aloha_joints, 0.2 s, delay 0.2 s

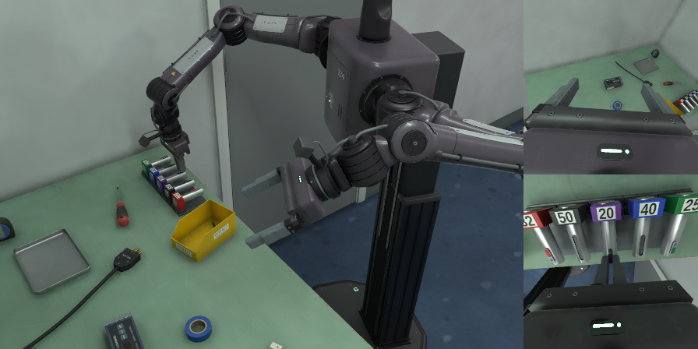R joints 94 35 -125 72 -68 15 -76, 529 -298 73, -13 -5 -99, 39 -92 0, 7. L joints 83 127 -61 133 -42 14 -70, 431 420 447, 85 -16 -50, -13 -99 9, 110. Torso joints 779. Base. Camera 547 1085 1021, -16 -79 -59, -98 21 -2
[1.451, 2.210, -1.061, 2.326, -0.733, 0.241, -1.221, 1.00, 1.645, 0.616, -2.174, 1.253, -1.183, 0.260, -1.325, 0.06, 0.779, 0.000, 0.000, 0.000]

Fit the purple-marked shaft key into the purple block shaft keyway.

[1.451, 2.209, -1.061, 2.326, -0.733, 0.241, -1.221, 1.00, 1.641, 0.615, -2.175, 1.250, -1.177, 0.258, -1.326, 0.00, 0.779, 0.000, 0.000, 0.000]
